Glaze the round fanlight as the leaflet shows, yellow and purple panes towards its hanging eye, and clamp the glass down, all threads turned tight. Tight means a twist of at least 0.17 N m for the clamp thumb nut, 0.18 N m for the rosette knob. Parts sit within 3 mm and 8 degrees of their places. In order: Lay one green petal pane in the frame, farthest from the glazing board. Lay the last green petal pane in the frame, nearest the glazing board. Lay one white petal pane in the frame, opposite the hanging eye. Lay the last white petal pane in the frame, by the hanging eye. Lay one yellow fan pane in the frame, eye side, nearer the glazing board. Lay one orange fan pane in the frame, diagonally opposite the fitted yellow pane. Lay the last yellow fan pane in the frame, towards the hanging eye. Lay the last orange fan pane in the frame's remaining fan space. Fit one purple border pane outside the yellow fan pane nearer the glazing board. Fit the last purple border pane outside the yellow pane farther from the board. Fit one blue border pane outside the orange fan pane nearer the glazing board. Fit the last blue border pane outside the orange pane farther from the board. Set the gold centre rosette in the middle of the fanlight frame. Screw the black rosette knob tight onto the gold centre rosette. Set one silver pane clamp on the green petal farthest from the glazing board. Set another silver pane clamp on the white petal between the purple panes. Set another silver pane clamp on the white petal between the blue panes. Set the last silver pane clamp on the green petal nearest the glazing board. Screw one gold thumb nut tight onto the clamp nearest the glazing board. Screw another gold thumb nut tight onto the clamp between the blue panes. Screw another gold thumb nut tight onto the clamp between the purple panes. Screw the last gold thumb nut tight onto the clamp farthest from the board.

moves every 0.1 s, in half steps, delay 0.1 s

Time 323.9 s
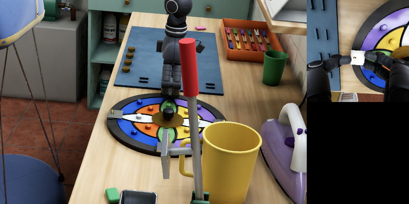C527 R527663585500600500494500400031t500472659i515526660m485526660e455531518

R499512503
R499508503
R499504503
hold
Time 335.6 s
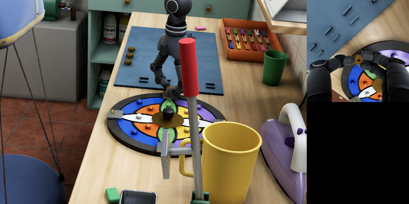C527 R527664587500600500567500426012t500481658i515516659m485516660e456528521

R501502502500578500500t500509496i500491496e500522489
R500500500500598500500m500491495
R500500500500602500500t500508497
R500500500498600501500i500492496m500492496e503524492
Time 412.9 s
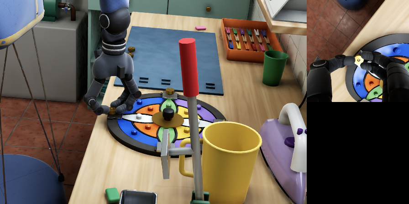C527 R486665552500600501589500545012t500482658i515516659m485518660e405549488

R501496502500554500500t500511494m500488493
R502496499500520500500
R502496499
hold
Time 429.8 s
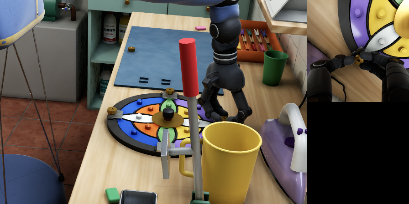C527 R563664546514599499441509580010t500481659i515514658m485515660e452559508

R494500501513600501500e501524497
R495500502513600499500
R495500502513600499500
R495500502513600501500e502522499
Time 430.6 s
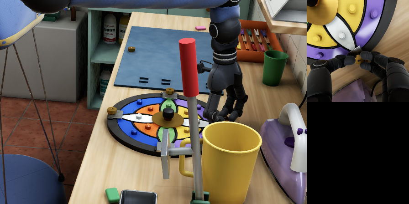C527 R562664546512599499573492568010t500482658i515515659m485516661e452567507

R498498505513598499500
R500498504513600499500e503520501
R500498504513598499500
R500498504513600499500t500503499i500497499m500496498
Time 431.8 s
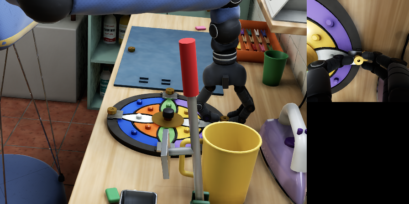C527 R562665546512599499599488502020t500478658i515519660m485521661e452572507

R498496501487402499500t500500501i500501500m500500499
R499496503488404499500e501484502
R498494501489404500500i500501500
R498496501487404501500
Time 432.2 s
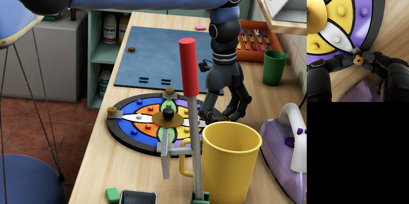C527 R562664546513599499574491567020t500478659i515520660m485521660e452568507

R500498500487402499500
R501496502487404499500e504484505
R498496501487404499500
R501494502487404499500
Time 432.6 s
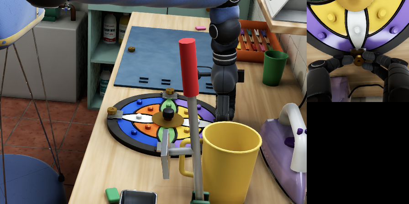C527 R562665546513599499511500599021t500477659i515521660m485521660e452564507

R501496502487404501500e502484504
R501498502487404501500
R501496502487402499500
R499496503487400499500e502484504
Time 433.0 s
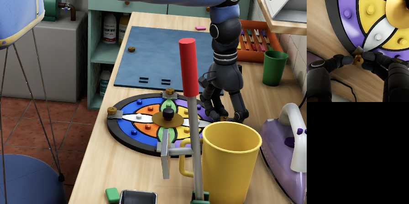C527 R563664546513599499443509582021t500477659i515521660m485521660e452560508

R497496503487398499500
R500496504487400499500
R497498503487400499500e506478508
R500496504487400499500
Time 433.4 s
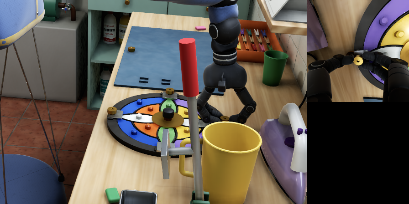C527 R563665546514599499403514521021t500477659i515521660m485521660e452556509

R498494505485400500500
R498496505485400500500
R497496503487400501500e507480510
R497496503487400501500
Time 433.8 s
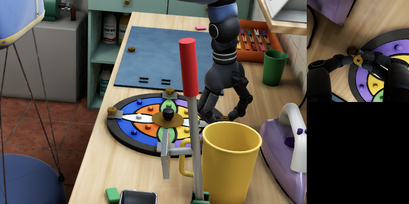C527 R563664546514599499415512448021t500477659i515521660m485521660e453550510

R497494503487400499500t500501499
R497496503487398501500t500503498i500498499m500498499e508476512
R496496502486398502500t500505498i500497499m500497499
R498496501487402499500t500507497i500494498m500494498
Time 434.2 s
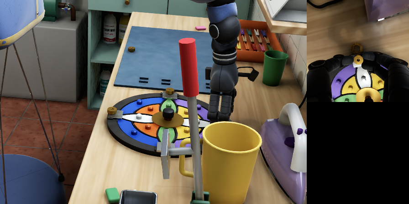C527 R563664547514599500473503404019t500478658i515520660m485520660e453544512

R496498502487400501500t500511494i500492496m500492496
R496498500489426500500t500512494i500491496m500491496
R498496501500498500500t500512495i500492497m500492497e503500503
R498494501508566499500t500511495i500492497
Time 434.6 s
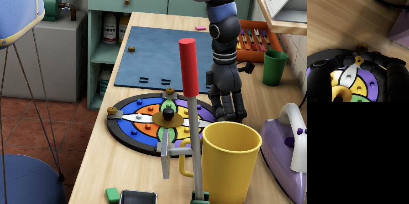C527 R563665547513599499531495405011t500482657i515516658m485516658e455539515

R499496498513598499500t500511495i500491497m500492497
R499496498514604498500t500512494m500491496
R497498499514604498500t500511494
R497498499515604500500i500492496m500493497e500532491
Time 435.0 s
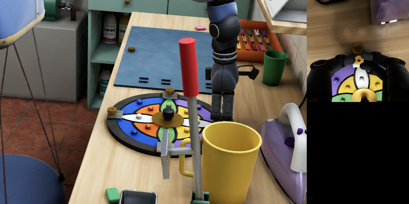C527 R563664547514599499464504407011t500482658i515516659m485515659e454544513

R497498499515602500500t500511494
R497498499515606500500t500510494i500493497m500494498
R496500500513604499500
R496500500513604499500t500510494e502530495
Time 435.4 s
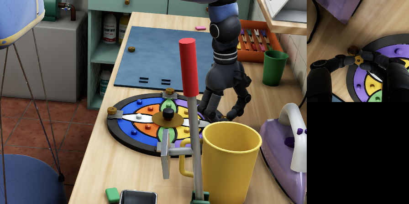C527 R563664546514599499411512456011t500482659i515516659m485515659e453549511

R496500502515604500500i500494498
R496500502515604500500m500495497
R496500502514604498500
R496500502514602498500e497528493
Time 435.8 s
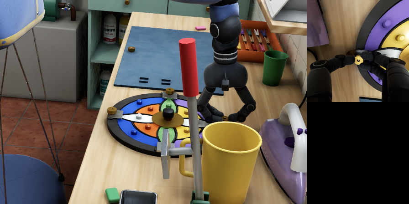C527 R563664546513599499405513529012t500481659i515516658m485515660e453555509

R496500502514602498500
R497500503514604498500
R497500503514604498500m500494496e500528496
R497500503515604500500m500493496
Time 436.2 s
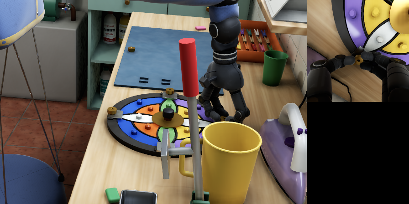C527 R563664546514599498451508587012t500482658i515516658m485516660e452559508

R499500503515602500500
R499500503513600499500m500493495
R499500503512602497500m500492495e502522499
R499498503512600497500
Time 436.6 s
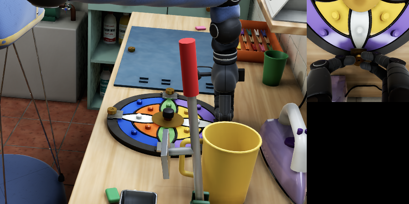C527 R562664546512599499521498598011t500482657i515517658m485516661e452564508

R500498504513598499500
R502498504513600499500
R502498504513600499500e502522499
R501498502512600497500t500509496m500491494
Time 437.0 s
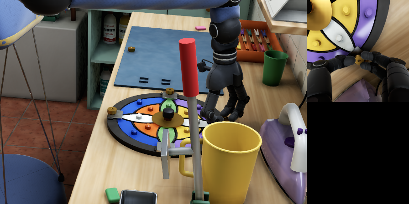C527 R562664546512599499580491559011t500482657i515517659m485517661e452568507

R501498502512598497500
R501498502513598499500e499522498
R503498501513600499500t500507497i500495498m500493495
R503498501513600499500t500502499i500498499m500498499
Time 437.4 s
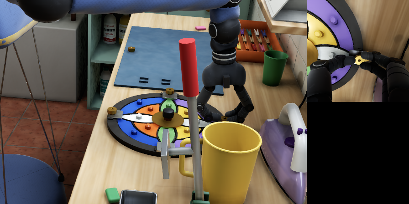C527 R562664547512599500599488492011t500482657i515516660m485517660e452571507

R501498502513600499500t500499500i500501500m500501501e499516498
R500498500510580498500t500498500i500503500m500503501
R500498500504540498500t500497500i500505500m500504500
R498498501m500503500
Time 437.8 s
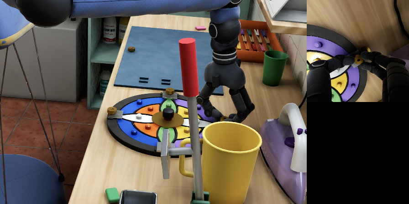C527 R562664547513599499577490437015t500480657i515517659m485518661e452574507

hold
R499496503500502500500i500501500
hold
hold
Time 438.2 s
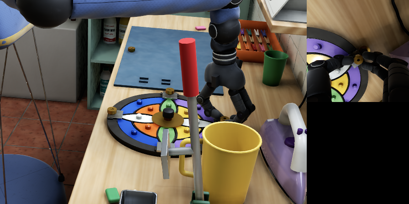C527 R562665546513599499575490435019t500478657i515521659m485520661e452574507

R498496501496460500500
R498496501489420500500
R498496501487406501500e503484503
R498496501487404501500
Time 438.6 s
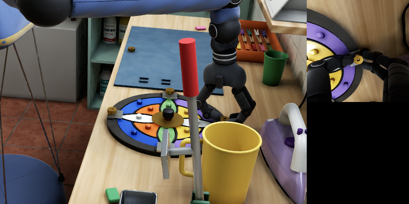C527 R562665546513599499594487467019t500478657i515521659m485520661e452574506

R498496501487404501500
R498496501487404501500
R498498501487404501500t500501500m500502500e500490500
R499496503489402500500t500500501m500501500
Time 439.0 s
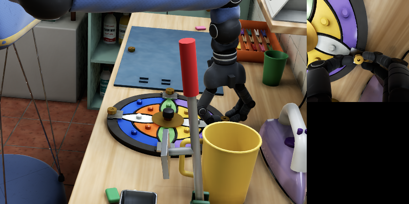C527 R562665546513599499592489537019t500478657i515521659m485520661e452570507

R499494503488404499500e501484502
R499496503487402499500t500499501
R501496502487404499500
R501496502487404501500i500500501e504484505
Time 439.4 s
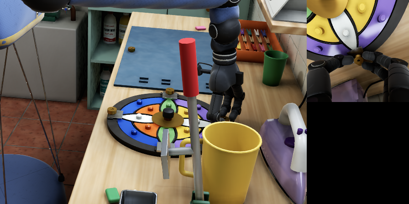C527 R562665546513599499545495589020t500478658i515521659m485521661e452566507

R498498501487402501500
R499496503487402499500
R499496503487402499500m500500499e502484504
R499496503487398499500
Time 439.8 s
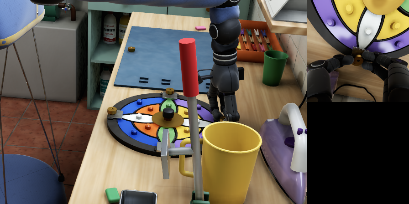C527 R563665546513599499475504597020t500478658i515521660m485521661e452563508

R499496503487400499500
R499496503487400499500e505480506
R500496504487400499500
R500496504485400500500
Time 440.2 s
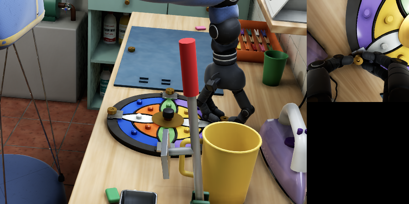C527 R563664546514599499416512553021t500477658i515521660m485521660e452558508

R497498503485400500500
R499496503487400499500e502480505
R497496503487400501500
R497496503487400501500
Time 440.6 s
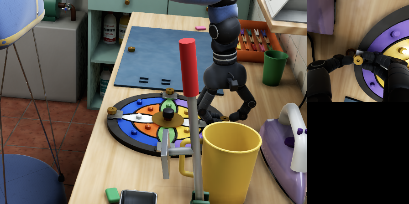C527 R563665546514599499403514482021t500477658i515521660m485521660e452553509

R497496503487398499500e507478510
R497496503487400499500
R497496503485400500500
R497498503487400501500t500502499i500498499m500499500
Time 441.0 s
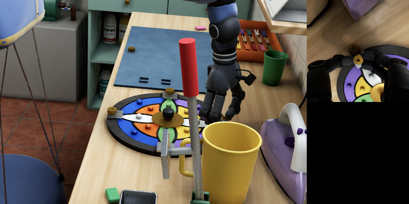C527 R563664547514599499441508419021t500477658i515521660m485521660e453547511

R496496502487400501500t500504498i500496498m500497499e508476514
R498496501487400499500t500505501i500495500m500496501
R496496502487400499500t500500501m500496501
R496496502492430501500i500501501m500496501
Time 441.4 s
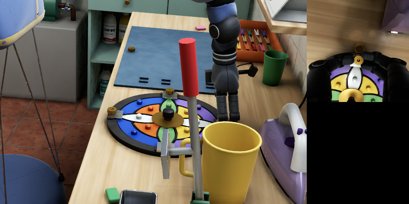C527 R563665547514599499511498401015t500480658i515517660m485518660e454541514

R498496501500506500500t500501499i500499499m500499499
R499496503508572499500t500508496i500495497m500496497e501524493
R499498503513598499500t500512493i500491495m500493495
R501496502513600499500t500513493i500490495m500491495
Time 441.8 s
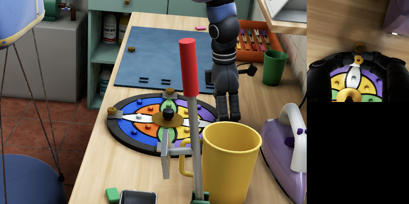C527 R562665547514599499498500400013t500480658i515517660m485516659e454541514

R500496500513602499500t500511494m500493497
R500496500514602498500t500512494i500491496m500493497e500530491
R498494501514600498500t500511494i500492497m500493498
R497496499513602499500m500494498
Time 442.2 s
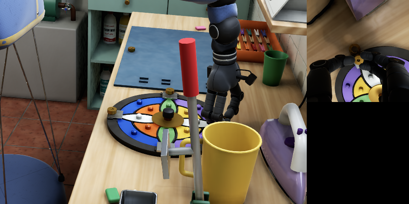C527 R563665547514599499431509428011t500481658i515515659m485514658e453547511

R497496499513602501500t500510494i500493497m500495498
R497496499514600498500i500494498e499528494
R497496499514600498500t500509494m500496498
R497496499514602498500t500509495i500495499
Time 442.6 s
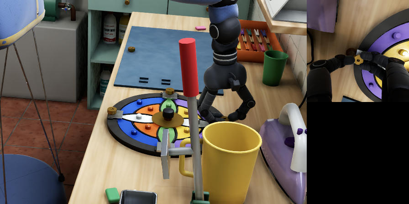C527 R563665546514599499401514494011t500481659i515514658m485514659e453553510

R497496499513602501500
R496496500513602501500m500496498e500526496
R496498500513602499500t500508495i500496499
R496496500513602499500
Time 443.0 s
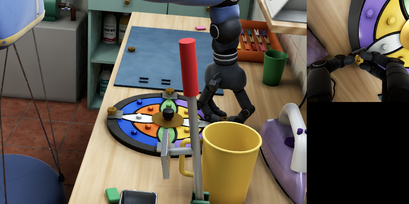C527 R563665546514599499425511565011t500481659i515515659m485515659e452558509

R496496500514600498500e501522497
R496498502514600498500
R495496502513600499500
R495496502513598501500
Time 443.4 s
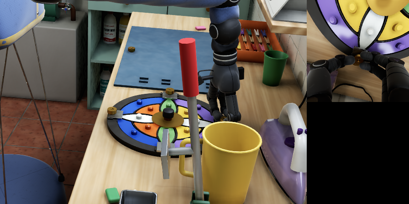C527 R563665546514599499488503599011t500481658i515515659m485515660e452562508

R497496503513598501500e502522499
R497496503513596499500
R495496504513598499500
R497496503513596499500e505520502
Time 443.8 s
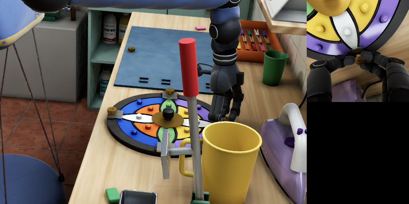C527 R562665546513599499556493582011t500482657i515516660m485516660e452566507

R497496503511596500500
R498496505511596500500
R500496504513596499500t500506497i500494497m500494496e503522501
R500496504513596499500
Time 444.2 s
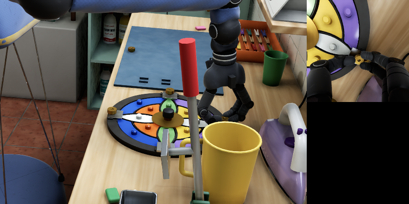C527 R562665546513599499596488525011t500482657i515516660m485516660e452570507

R499496503513598499500t500504498i500495498m500496498
R501496502513598499500t500501500i500499500m500499500
R501496502513596499500t500499500i500501500m500501501
R501496502506546499500t500498500i500503500m500503501
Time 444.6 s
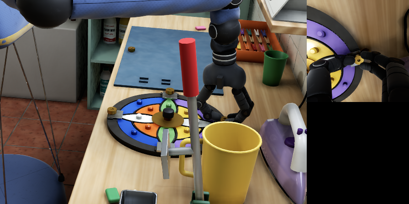C527 R562665547513599500588488455012t500481657i515516661m485516660e452574507

R498496501496472500500t500497499i500504499m500504500
R498496501489420500500m500504500
R498496501487404501500i500502500e503476503
R498498501487404501500
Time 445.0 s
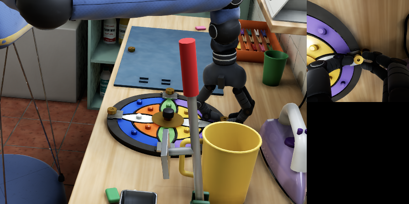C527 R562665546513599500596488477019t500478657i515520660m485519660e452575507

R499494503487402499500t500501500e501476502
R498496501487404499500i500501500m500501500
R500494500487402501500t500500501
R498496501489404500500
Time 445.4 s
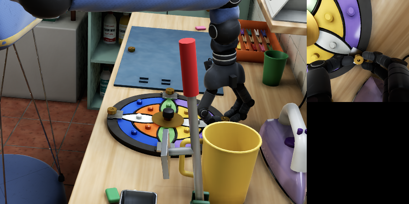C527 R562665546513599499587489547019t500478657i515520660m485521660e452569507

R499498503489406500500e501484502
R499498503487404499500t500500501
R501494502487404499500
R499496503487402499500t500500501
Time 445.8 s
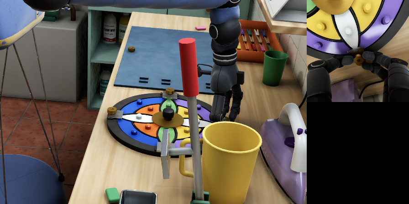C527 R562665546513599499536496593020t500478658i515521660m485521660e452566507

R499496503487400499500e504484505
R499496503487402499500
R499496503487400499500
R499498503487400499500e508484507
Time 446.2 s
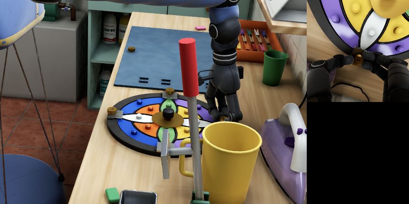C527 R563665546514599499465506593020t500478659i515521660m485521660e452562507

R501496502485398500500
R499496503485400500500
R499498503487400499500e505482506
R499498503487400499500
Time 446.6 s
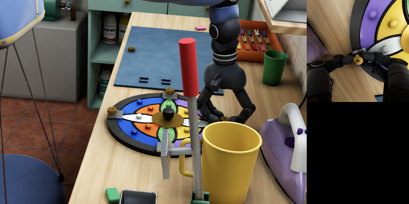C527 R563665546514599499411513544020t500478659i515521660m485521660e452558509

R497496503487400499500
R497496503487400501500
R497498503486400502500e507478510
R498496505485398500500
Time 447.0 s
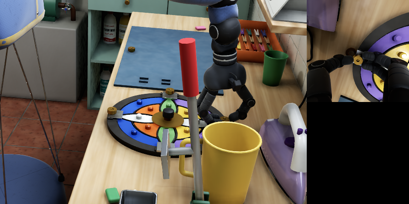C527 R563665546514599499405513471020t500478659i515521660m485520660e453553509

R498496505487400499500
R496498502487398499500i500499500m500499500e504476509
R496498500487400501500t500502499
R497496503487402501500t500504498i500497499m500498499
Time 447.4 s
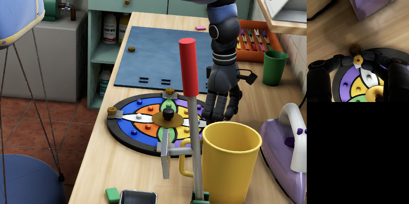C527 R563665546514599499451506413020t500478659i515520660m485520659e453547512

R499496503487398499500t500506497i500495498m500496498
R496496502487398499500t500510495i500492497m500493497
R496496502487404501500t500512494i500491496m500491496e507472515
R496496500492436501500
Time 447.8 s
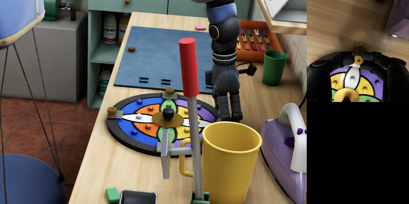C527 R563665547514599499522496403012t500481657i515516659m485516658e454541514

Rt500511495i500492497m500492497
R497496499500496500500t500512495i500491497m500492497
hold
R498496501
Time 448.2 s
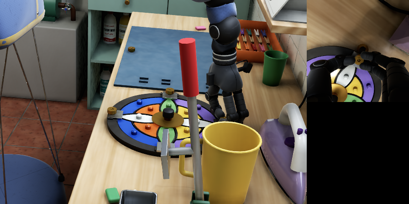C527 R562665547513599500541494409010t500482657i515516659m485515658e455538515

R498496501500506500500t500510495i500492496m500493497
R498498501504540500500i500493496
R500498500511578500500t500509496m500494497
R500498500513598499500i500494497
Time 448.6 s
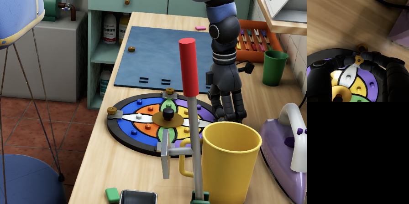C527 R563665547513599499523496403011t500482658i515516659m485515659e454539515

R497498499513602499500t500508496
R497498499513604499500e500534489
R497498499514602498500
R498498501514604498500i500495498m500495498
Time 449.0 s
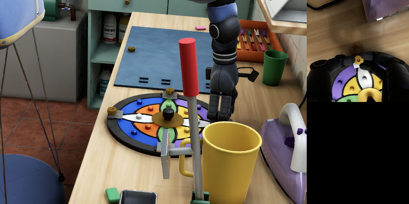C527 R563665547514599499452506412011t500481658i515516659m485515659e454546512

R497498499515604500500e501532493
R498498501515602500500
R498498501514602498500
R496500502514604498500
